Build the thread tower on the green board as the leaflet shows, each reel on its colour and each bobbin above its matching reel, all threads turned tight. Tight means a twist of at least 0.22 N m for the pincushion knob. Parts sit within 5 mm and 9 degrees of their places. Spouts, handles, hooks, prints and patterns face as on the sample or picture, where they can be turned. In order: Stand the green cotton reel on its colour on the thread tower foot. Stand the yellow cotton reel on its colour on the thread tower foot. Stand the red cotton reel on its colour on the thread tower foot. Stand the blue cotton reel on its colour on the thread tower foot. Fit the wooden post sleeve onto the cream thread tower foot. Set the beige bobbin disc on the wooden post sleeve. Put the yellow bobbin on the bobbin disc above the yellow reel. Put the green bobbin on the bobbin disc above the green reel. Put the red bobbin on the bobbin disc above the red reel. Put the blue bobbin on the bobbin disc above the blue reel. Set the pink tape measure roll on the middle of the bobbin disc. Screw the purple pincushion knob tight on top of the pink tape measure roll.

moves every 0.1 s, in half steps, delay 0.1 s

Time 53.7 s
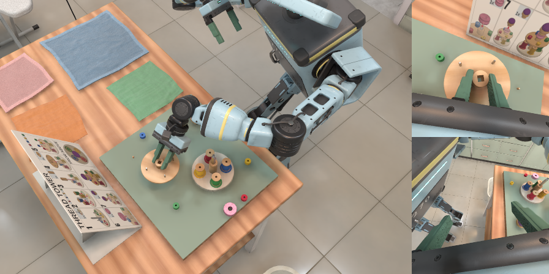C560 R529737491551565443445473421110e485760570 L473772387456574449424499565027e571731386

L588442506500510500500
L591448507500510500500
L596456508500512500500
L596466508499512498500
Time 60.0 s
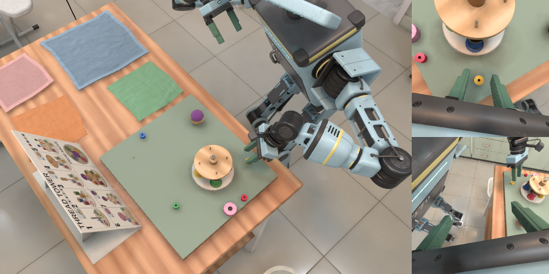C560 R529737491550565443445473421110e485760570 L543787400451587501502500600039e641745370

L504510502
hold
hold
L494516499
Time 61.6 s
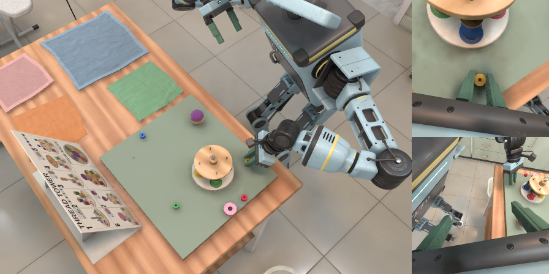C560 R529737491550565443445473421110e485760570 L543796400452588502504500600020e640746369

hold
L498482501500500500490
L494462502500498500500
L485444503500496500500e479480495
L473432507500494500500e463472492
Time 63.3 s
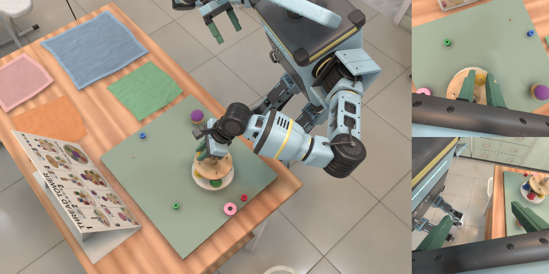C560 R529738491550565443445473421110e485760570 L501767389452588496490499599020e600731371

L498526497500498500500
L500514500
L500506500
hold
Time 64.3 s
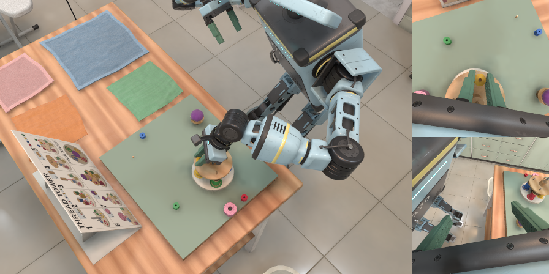C560 R529737491550565443445473421110e485760570 L500771388452588495489499599020e600733371

L500510500
L500510500
L500512500
L502512499
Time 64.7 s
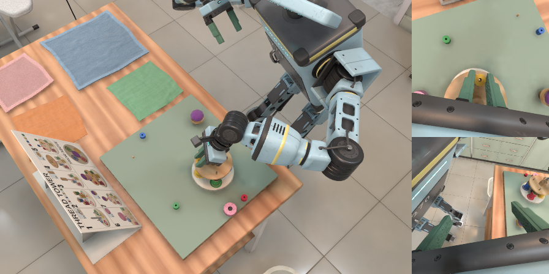C560 R529737491550565443445473421110e485760570 L500773388452588495489499599020e601734371

L502512499
L500510500
hold
hold
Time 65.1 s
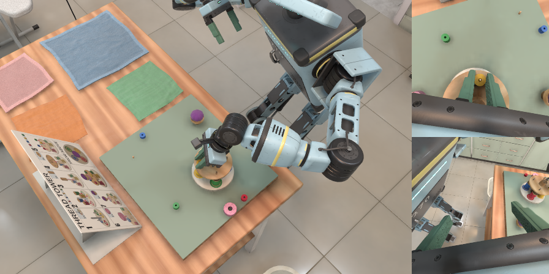C560 R529737491550565443445473421110e485760570 L501776388452588495489499599020e601735371

L500500500500500500510
L500500500500500500507
hold
hold
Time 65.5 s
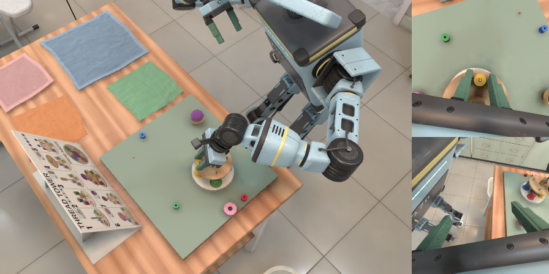C560 R529737491550565443445473421110e485760570 L500776388452588495489499599027e601735371

hold
hold
L493484497500502503500
L484468494499502506500
L462468481499504508500
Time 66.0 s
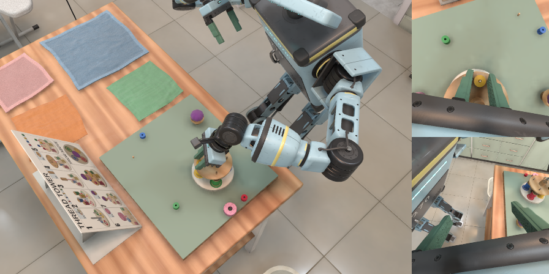C560 R529737491550565443445473421110e485760570 L499772387450587495490500599027e600734371

L441482461500504510512
L436508440499506513500e473508507
L442528426499506516500
L461544417499506516500
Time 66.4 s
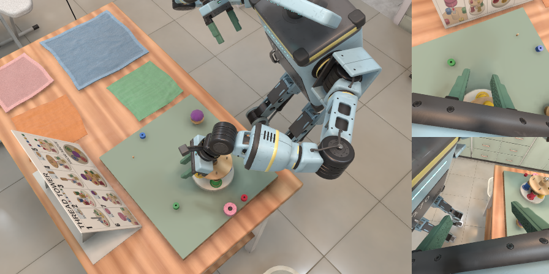C560 R529738491550565443445473421110e485760570 L486773376443582497494500600039e594736372

L477554416499506516500
L492558430499506516500
L501554450499504513500
L504542470499502508500
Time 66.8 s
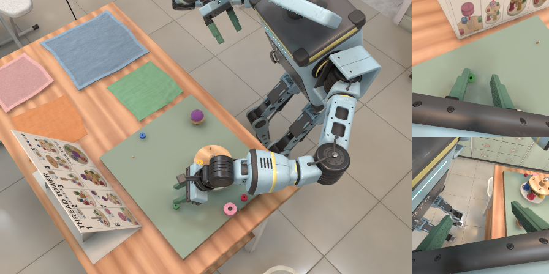C560 R529737491550565443445473421110e485760570 L484785361435576499498500600039e596744371

L504530488499502506500
L500516497
hold
hold
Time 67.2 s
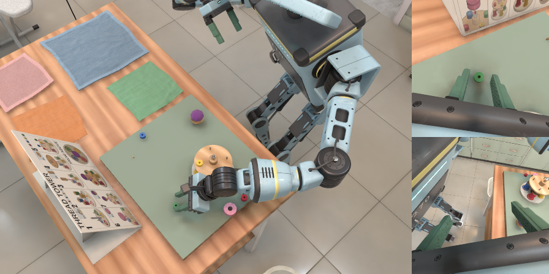C560 R529737491550565443445473421110e485760570 L484789359433574499499500600039e597747371

hold
L491514501
L484528502
L486532500
L493524500
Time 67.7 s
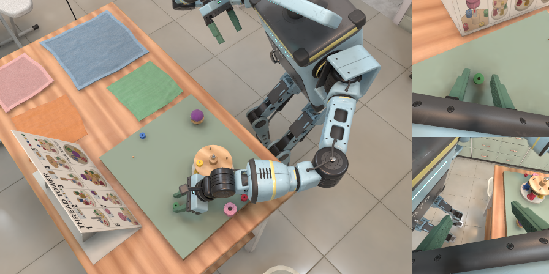C560 R529738491550565443445473421110e485760570 L482793359433574499499500600039e594749372

L497516500
L500510500
hold
hold
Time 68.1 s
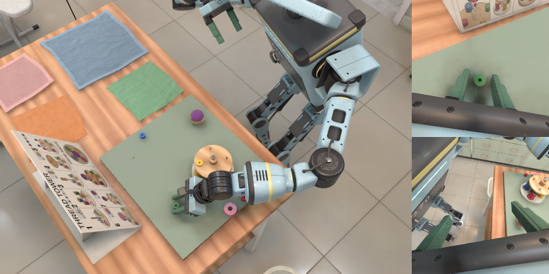C560 R529737491550565443445473421110e485760570 L481796359433574499499500600039e594750372

L500500500500500500473
hold
hold
hold
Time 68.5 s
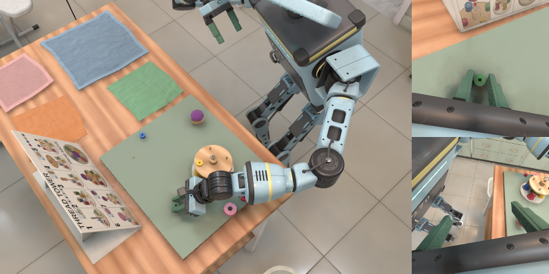C560 R529737491550565443445473421110e485760570 L481796359433574499499500600020e594750372

hold
hold
L500484500500500500490
L500466500
L505446504
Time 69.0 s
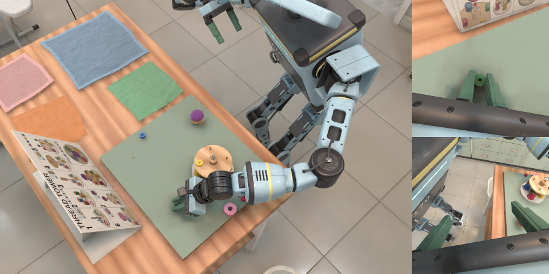C560 R529738491550565443445473421110e485760570 L481793359433574499499500600019e594749372

L513434508
L530428518500498500500e530464491
L548434530500494500500e552464487
L564446538500488500500
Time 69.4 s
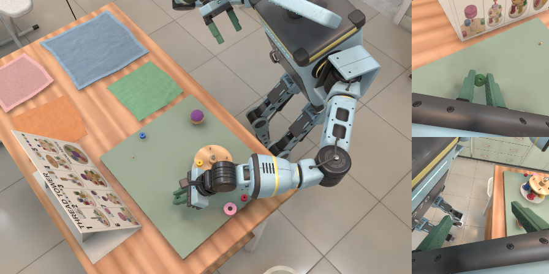C560 R529738491551565443445473421110e485760570 L486779362433574498498500600019e601742370

L571456541502484499500
L573466544502482499500
L573474544502482499500
L568482540500486500500
